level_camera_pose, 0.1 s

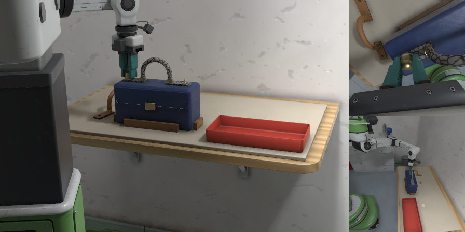R -156 423 1686, 0 100 0, 79 0 -62, 24. Base. Camera 595, -1 32 95, 100 3 0
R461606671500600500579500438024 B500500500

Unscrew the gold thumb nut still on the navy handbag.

R461605672500600500599500487000
